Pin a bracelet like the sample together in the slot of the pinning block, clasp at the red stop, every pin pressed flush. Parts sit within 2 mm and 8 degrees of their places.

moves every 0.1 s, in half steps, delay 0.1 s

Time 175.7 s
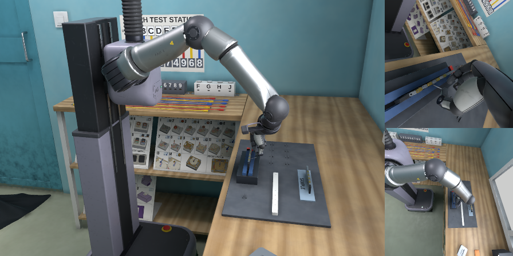C521 R545617499500600500485500599004t515527590i515552591m505536562r492534555e503525502

R497506501
R497510501
R499510502
R499510502
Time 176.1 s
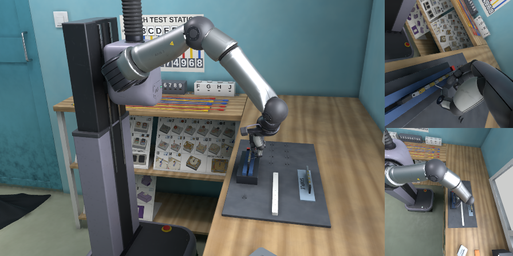C521 R545619499500600500485500599004t515527590i515552591m505536562r492534555e503526502

R499510502
R499508502
R499506502
R498504504
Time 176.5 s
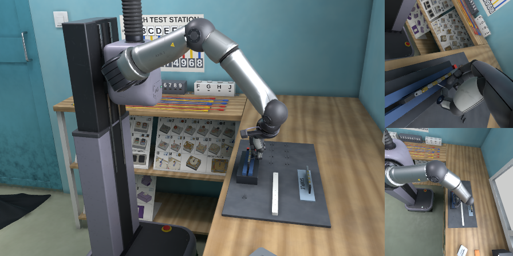C521 R545620499500600500485500599004t515527590i515552591m505536562r492534555e504527502

hold
R497502503
hold
hold
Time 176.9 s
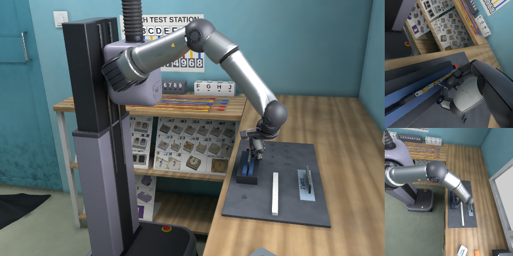C521 R545621499500600500485500599004t515527590i515552591m505536562r492534555e504527502

hold
Ri500500501
hold
hold
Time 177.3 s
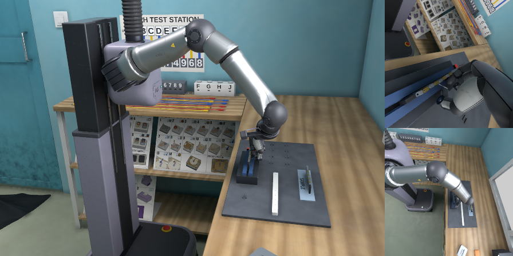C521 R545621499500600500485500599005t515527591i515552592m505536562r492534555e504527502

hold
R499500502
hold
hold
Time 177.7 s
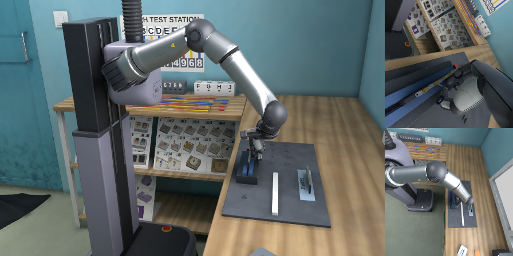C521 R545621499500600500485500599005t515527591i515551592m505536562r492534555e504527502

hold
hold
hold
hold
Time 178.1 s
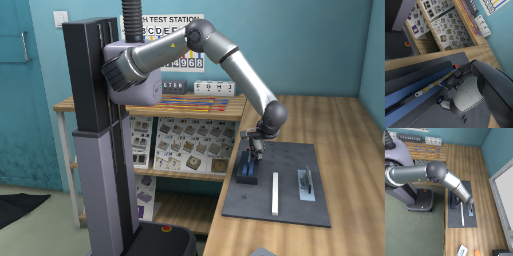C521 R545621499500600500485500599004t515527591i515551592m505536562r492534555e504527502

Ri500501501
hold
hold
R499502502t500505500i501495500
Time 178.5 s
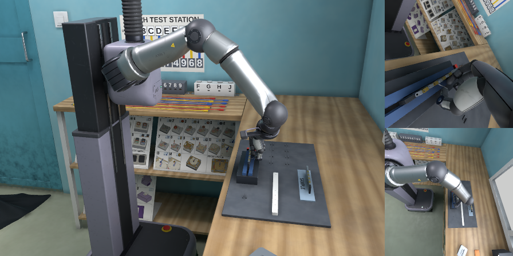C521 R545621499500600500485500599005t515527591i515551592m505536562r492534555e504527502

hold
Ri501495500
Rt500503500i500495500
R498500499t500503500i500496500
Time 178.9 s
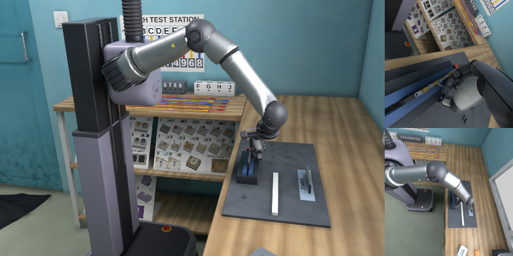C521 R545621499500600500485500599000t515532591i516545591m505536562r492534555e504527502

Rt500503500i500497500
Rt500504500
Rt500500499
Rt501502498i501497499m500500499r500500499
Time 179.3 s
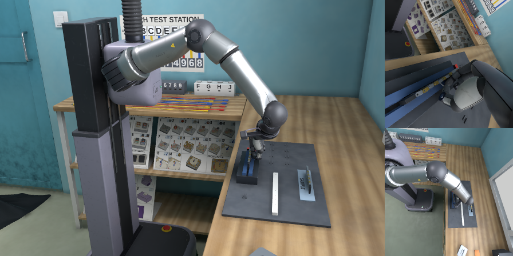C521 R545621499500600500485500599000t514534591i516544592m505536562r492534555e504527502

Rt501503497i501496498m500500497r500500497
hold
Rt500504498m500500497
Rm500500497r500500498
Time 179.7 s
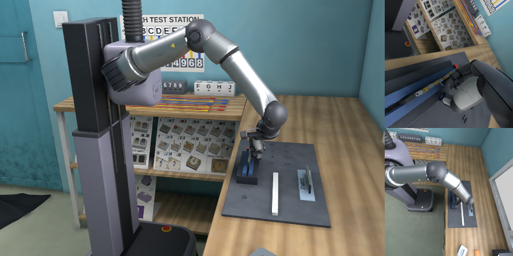C521 R545621499500600500485500599000t515533590i516543591m505536559r492534552e504527502

Rr500500498
Rm500500497r500500498
hold
Rr500501498
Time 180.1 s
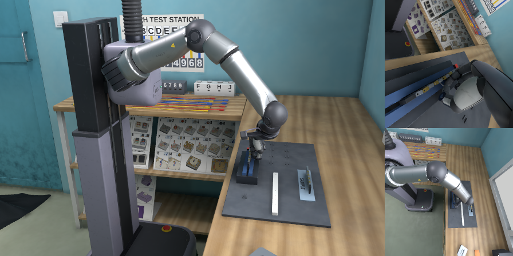C521 R545621499500600500485500599000t515533590i516543591m505537556r492534550e504527502

hold
Rm500501499
hold
hold
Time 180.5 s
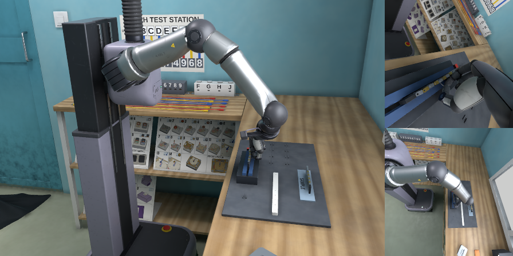C521 R545621499500600500485500599000t515533590i516543591m505537554r492535549e504527502

hold
hold
hold
hold
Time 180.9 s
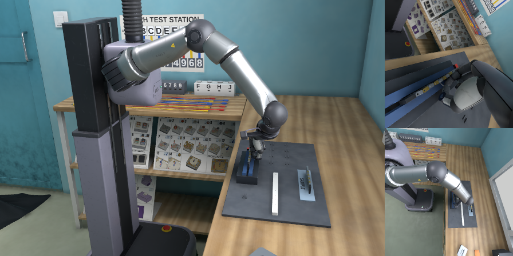C521 R545621499500600500485500599000t515533590i516543591m505538554r492535549e504527502

hold
hold
hold
hold
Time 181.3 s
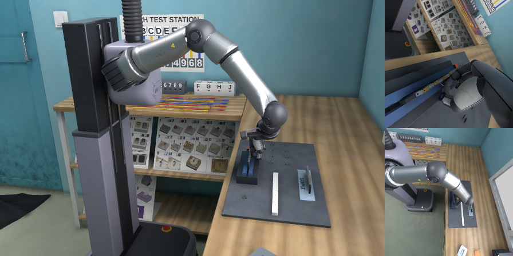C521 R545621499500600500485500599000t515533590i516543591m505538554r492535549e504527502

hold
hold
hold
hold
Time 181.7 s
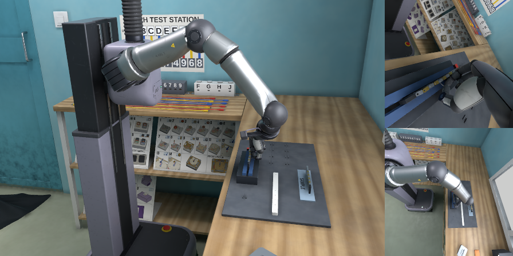C521 R545621499500600500485500599000t515533590i516543591m505538554r492535549e504527502

hold
R499498502
R501496503
R504494502
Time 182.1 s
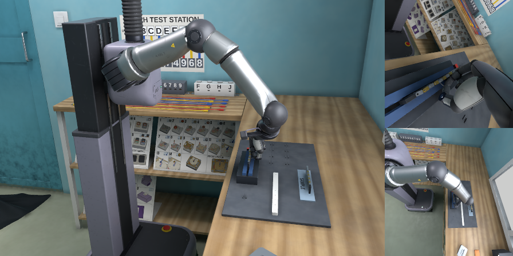C521 R545621499500600500485500599000t515533590i516543591m505538554r492535549e504527502

R504492502
R503488503
R503484503
R501480503
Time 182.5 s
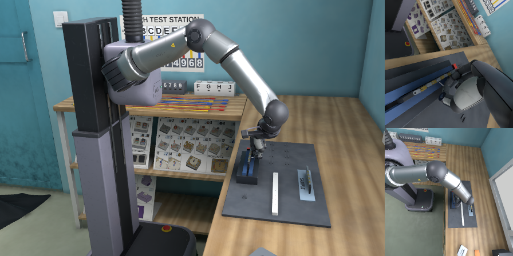C521 R546619499500600500485500599000t515533590i516543591m505538554r492535549e504527502

R501478503t501504498r500501499
R499476502
R499476502
R499480502
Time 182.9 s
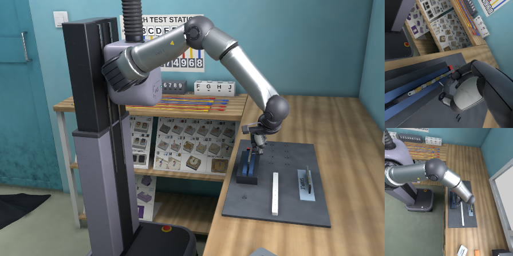C521 R546616499500600500485500599000t515533590i516543591m505538554r492536548e503525503

hold
hold
hold
hold
R497492501500504485500
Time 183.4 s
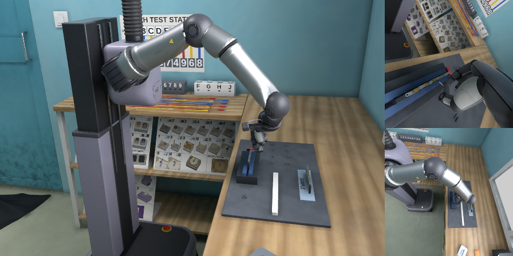C521 R546615499500600500485500599000t515533590i516543591m505538554r492536548e503524503

R496486498500508471500
R493480497499510458500e451444469
R489480495498510455500
R489480495499512453500
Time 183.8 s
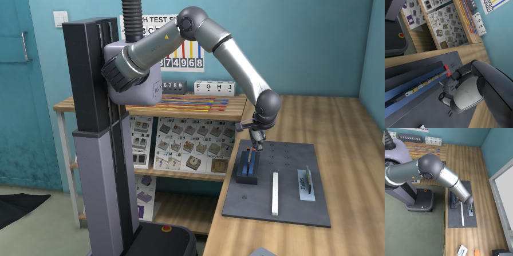C521 R546613498518598499490503599000t515533590i516543591m505538554r492536548e496517499

R488482492499512453500
R488484492499512453500
R487486490499512453500
R485488489497512453500t500504498
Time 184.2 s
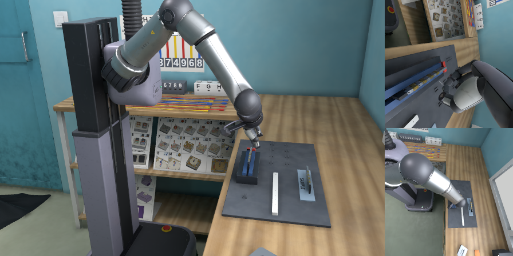C521 R545610497543590497498504600000t515533590i516543591m505538554r492536548e486511490

R485490489497512453500e409510406
R485490489497510453500e401528395
R483492488499510453500e393550392
R483494488499510453500
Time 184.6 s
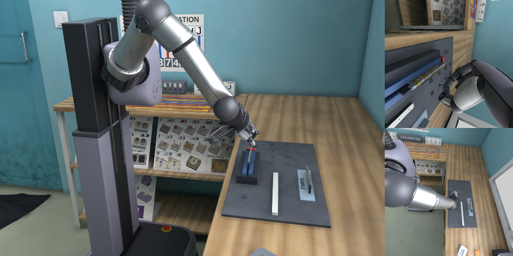C521 R543608494565576493506505600000t515533590i516543591m505538554r492536548e470514475

R483496488499512453500
R483498488499512453500
R483500488499512453500
R484502486499512453500
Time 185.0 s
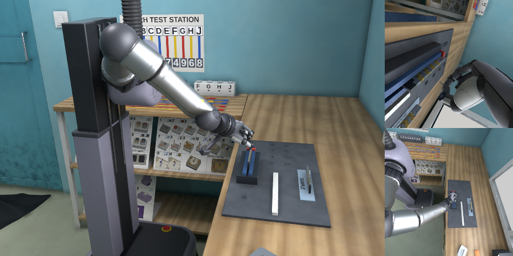C521 R541607492582556488513503599000t515533590i516543591m505538554r492536548e451531459

R484504486497512453500
R483504488497512453500
R486508492497510453500
R488508497500510452500
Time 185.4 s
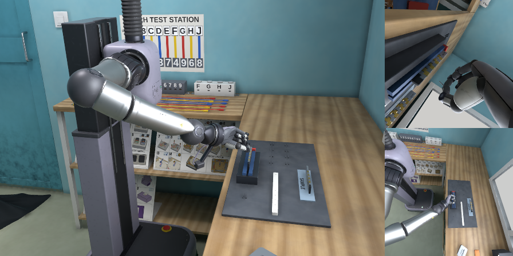C521 R539607489592533481520500598000t515533590i516543591m505538554r492536548e433554455

R490510498500510452500
R490512493500512452500e470578513
R489512491498514455500e464590521
R489514491498510466500e467576520
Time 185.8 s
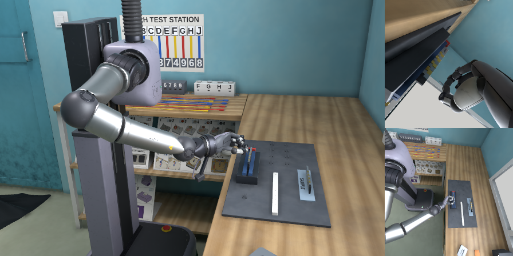C521 R538608488597508476525493597000t515533590i516543591m505538554r492536548e428567456

R493512492e480548515
R495512496
R498514499
hold
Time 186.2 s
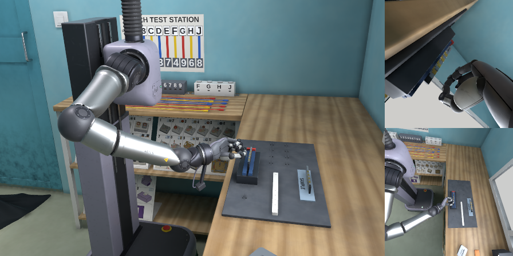C521 R536610486596500473526492596000t515533590i516543591m505538554r492536548e426573458

hold
hold
hold
R504500500497500507500
R509498500492500512500
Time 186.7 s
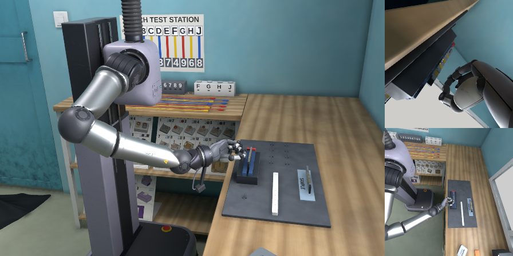C521 R536611486596500473526492596000t515533590i516543591m505538554r492536548e426573459

R511498501490500517500
R511500501489500519500
R508502502489500519500
R506502501490500517500
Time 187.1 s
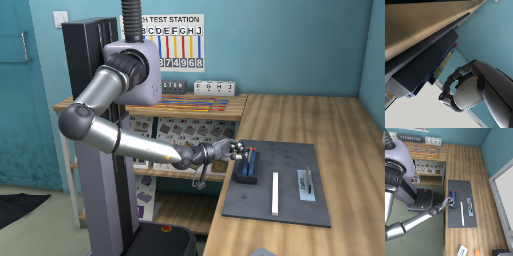C521 R538611486596507473527499596000t515533590i516543591m505538554r492536548e427571458

R505500502492500514500
R503502503
hold
hold
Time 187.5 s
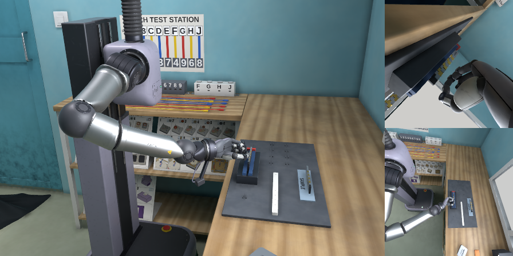C521 R539612486595513473527505596000t515533590i516543591m505538554r492536548e427570457

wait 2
R500500500
R500502500
hold
R499502502
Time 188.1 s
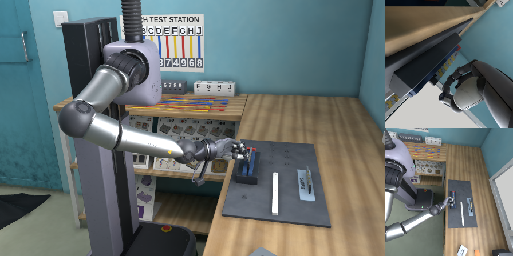C521 R538612486595513473527505596000t515533590i516543591m505538554r492536548e427570457

R499502502499500497500
hold
hold
hold
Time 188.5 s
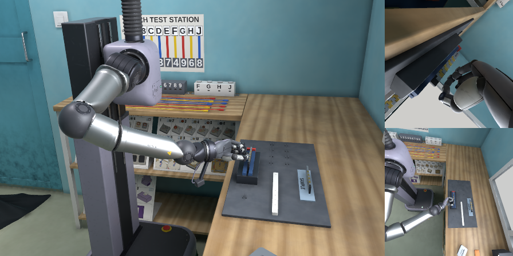C521 R538612486595512473527505596000t515533590i516543591m505538554r492536548e427570457

hold
R502502501
R502504501502500501500
hold
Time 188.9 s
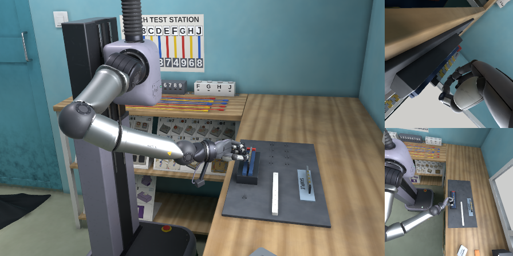C521 R538613486595512473527505596000t515533590i516543591m505538554r492536548e427571458

hold
hold
hold
R501500503
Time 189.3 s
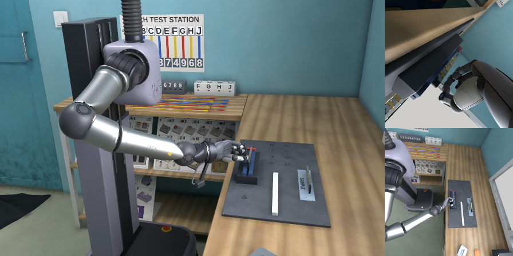C521 R538613486595512473527505596000t515533590i516543591m505538554r492536548e427571458

R501504503
Re497510503
R499504502
hold
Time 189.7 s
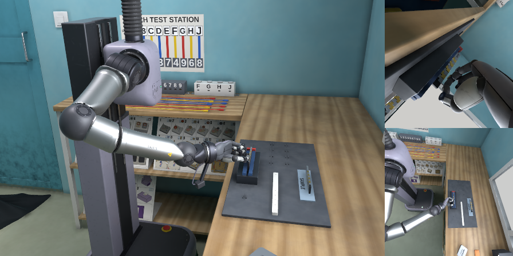C521 R538614486595512473527505596000t515533590i516543591m505538554r492536548e427572458

hold
R501500503
hold
hold
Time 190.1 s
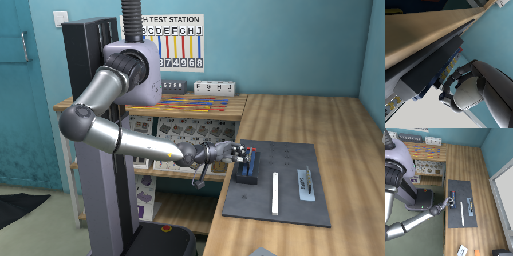C521 R538614486595512473527505596000t515533590i516543591m505538554r492536548e427572458

hold
Rt500502499i500498499
Rt501500500i500499500
Rt500498500i500502500
Rt500497500i500503500
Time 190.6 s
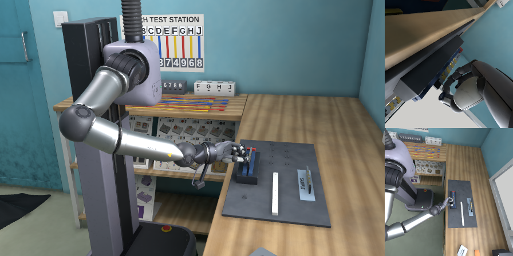C521 R538614486595512473527505596000t515533590i516543591m505538554r492536548e427572458

Rt500495500i500506500
Ri499507500m500499504r500499504
Rt500497500m500500505
Rm500500505r500499505
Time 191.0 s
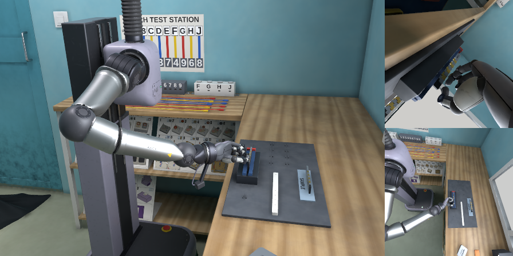C521 R538614486595512473527505596002t515528590i516550591m505537556r492535550e427572458

Rm500500504r500499504
Rr500499503
Rm500500502r500500502
hold
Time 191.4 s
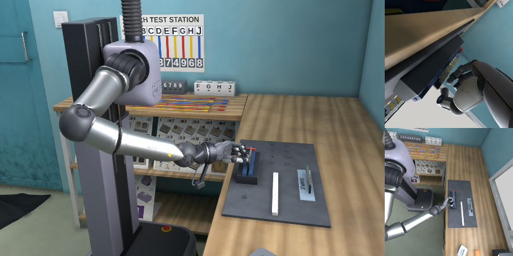C521 R538614486595512473527505596004t515527590i515551591m505537562r492534555e427572458

hold
R502486501
R502470501e500478496
R502448501e492466494
R501432503e486468498
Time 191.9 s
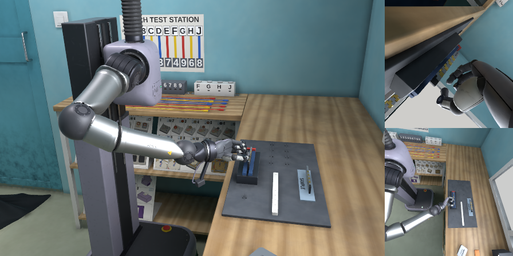C521 R539610486595512473527505596004t515527590i515551591m505537562r492534555e426570457

R500428504e478476501
R500434504
R499454502
hold
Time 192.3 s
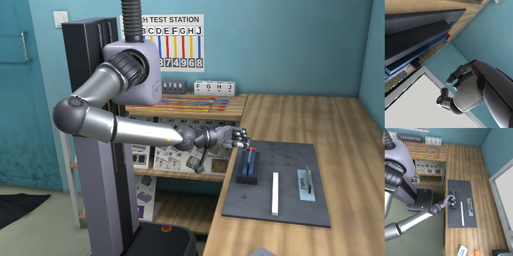C521 R538600486595513473527505596004t515527590i515551591m505537562r492534555e423567458

hold
hold
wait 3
R502500505503500503500
R506502511507498508500
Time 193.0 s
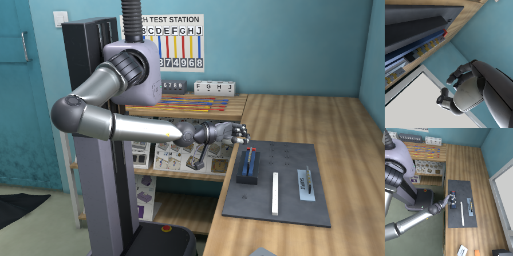C521 R538599486595512473527505596004t515527590i515551591m505537562r492534555e423566458

R510506518513496515500
R511510525516496523500
R512514532521496531500
R511516538526496538500
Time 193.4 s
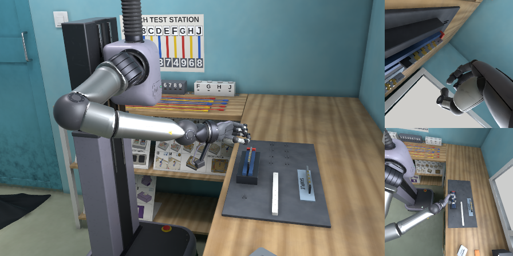C521 R540600489594523476525500597004t515527590i515551591m505537562r492534555e427562456

R510518542529498546500
R509520544531502552500
R505522542531508558500e567432493
R502522538530516564500e575418499
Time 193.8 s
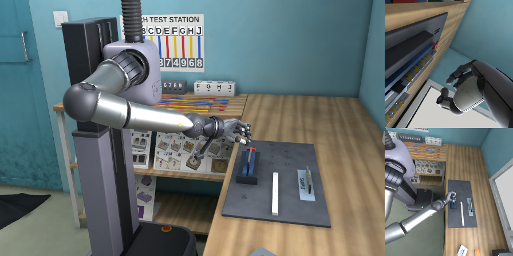C521 R541604495585549482526490596004t515527590i515551591m505537562r492534555e436554454

R498520532527524567500e580408508
R495520526526534569500e582402518
R492518518521544569500e583396529
R489514510517554565500e579396538
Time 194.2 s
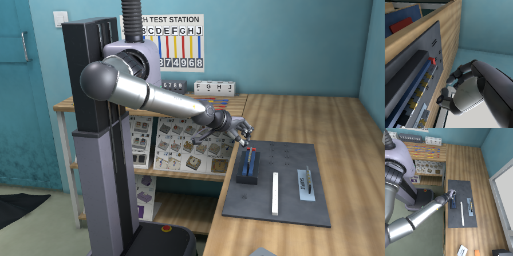C521 R539609500559579483542488590004t515527590i515551591m505537562r492534555e449539456

R489508499510564560500e576396550
R489502491503572552500e570398558
R490494482498578543500e565402569
R494488475496580533500e558406575
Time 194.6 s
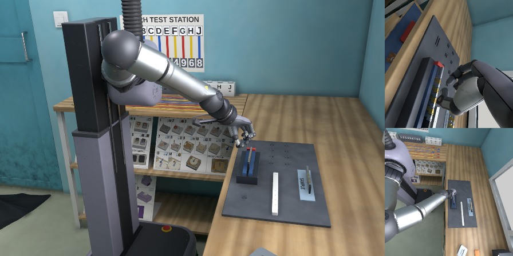C521 R537611499522594473572503569004t515527590i515551591m505537562r492534555e461523465

R498480471493582521500e551412581
R502474468489582510500e545420584
R504468467488578501500e540428586
R506466468487574494500e532438585
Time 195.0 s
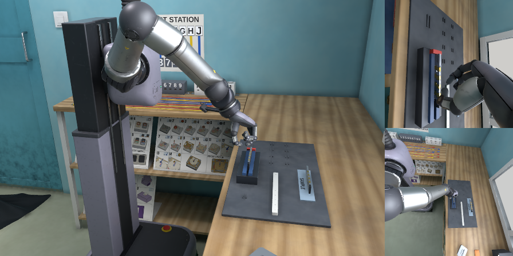C521 R535608494497594466594515531004t515527590i515551591m505537562r492534555e469510478

R508464468486566487500e527448580
R509464471486558483500e521456574
R509464476489550482500e517464565
R507468479490540482500e512472556
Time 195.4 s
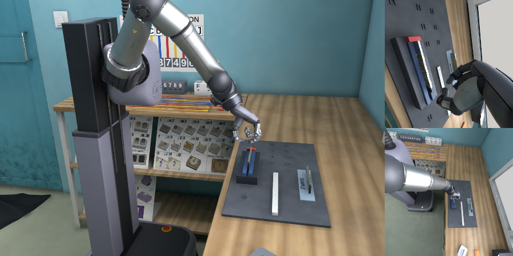C521 R536603489489592462599510495004t515527590i515551591m505537562r492534555e472502490

R507474485491532485500e509480544
R504480491494522489500e506486531
R502488495
hold
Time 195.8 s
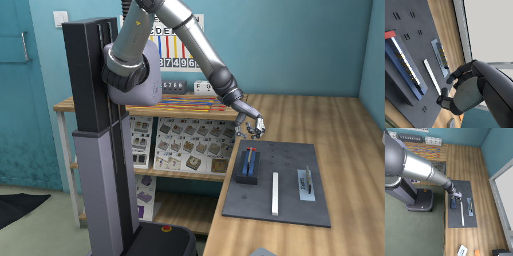C521 R537599486490591460597501477004t515527590i515551591m505537562r492534555e474499495

R500498500498502499500
hold
hold
hold
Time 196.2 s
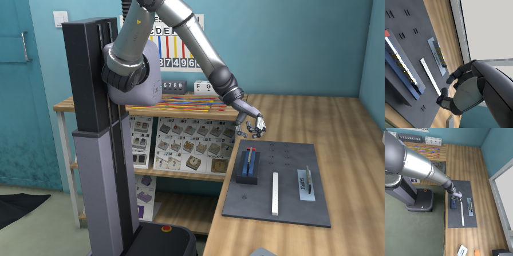C521 R537598486490591460597500476004t515527590i515551591m505537562r492534555e474499496

Rt499499501i499502502
Rt500494506i498509509
Rt500482513i497523513
Rt501469512i498531510
Rt500472507i500526503
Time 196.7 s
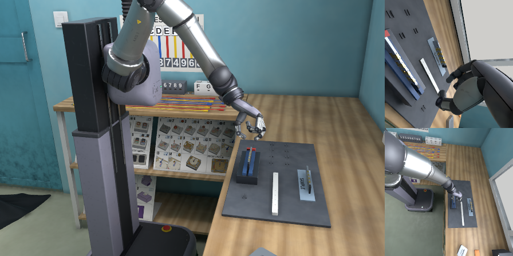C521 R537598486490591460597500476024t515516601i512568604m505537562r492534555e474499496

Rt498480500i501513499
Ri501505498
Rt498496499
hold
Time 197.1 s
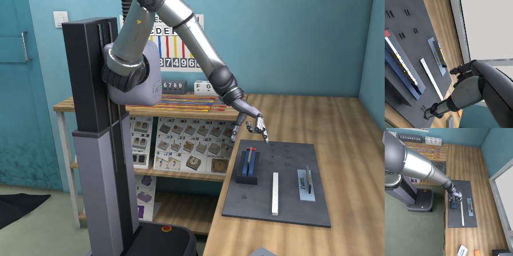C521 R537599486490591460597500476059t514491604i513587604m505537562r492534555e474499496

Rt504505501i504501500
Rt506510502i505502500
Rt504506501i504490503
Rt502498499i504486503
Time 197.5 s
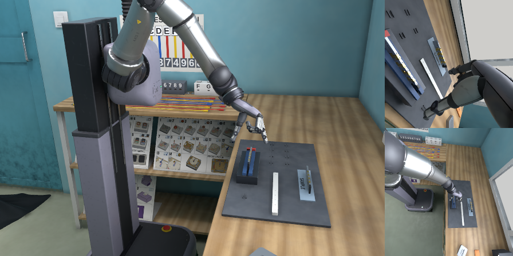C521 R537598486490591460597500476053t517495605i517586605m505537562r492534555e474499496

Rt500496500i503486503
Rt500496499i502486501
Rt499497499i500486500
Rt500501500i499486500
